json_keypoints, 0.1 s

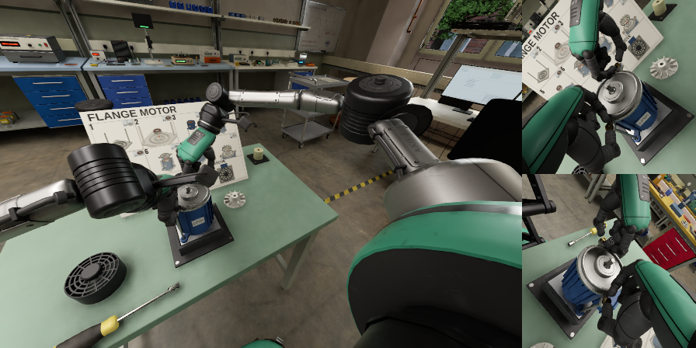R 523 -132 162, 0 0 -100, -29 96 0, 3, tips 18 33 107, 18 60 107, 6 43 74, -10 40 64, -22 40 58. L 436 -42 161, 1 0 -100, -96 28 -1, 4, tips 18 -33 106, 18 -60 107, 7 -43 70, -10 -41 63, -21 -39 57. Base. Head -33 32. Camera 135 -49 492, 62 -47 -63, -55 -83 8
{"right": {"points": [523.5, -131.2, 281.7, 526.7, -142.8, 161.7, 519.9, -120.4, 161.7], "thumb": [17.8, 33.1, 106.5], "index": [18.3, 60.0, 107.2], "middle": [6.4, 43.1, 73.8], "ring": [-9.7, 39.8, 64.3], "little": [-21.6, 39.5, 57.7]}, "left": {"points": [435.6, -41.9, 281.1, 424.9, -38.9, 161.0, 447.8, -45.7, 161.1], "thumb": [17.5, -32.7, 106.1], "index": [18.2, -59.9, 107.2], "middle": [6.6, -43.3, 70.3], "ring": [-9.7, -40.6, 62.7], "little": [-21.2, -39.3, 56.7]}, "base": [0.0, 0.0, 0.000], "head": [-0.584, 0.565]}

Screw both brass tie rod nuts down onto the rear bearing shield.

{"right": {"points": [523.7, -131.1, 281.3, 528.9, -141.1, 161.2, 516.4, -121.1, 161.3], "thumb": [17.8, 33.3, 106.5], "index": [18.3, 60.2, 107.7], "middle": [6.4, 43.2, 74.3], "ring": [-9.7, 39.8, 65.2], "little": [-21.7, 39.7, 59.1]}, "left": {"points": [436.3, -43.4, 278.7, 424.3, -41.8, 158.6, 448.9, -42.5, 158.7], "thumb": [17.6, -32.8, 106.1], "index": [17.3, -62.5, 108.6], "middle": [6.6, -43.9, 71.0], "ring": [-9.8, -40.6, 62.9], "little": [-21.7, -39.1, 56.5]}, "base": [0.0, 0.1, 0.000]}
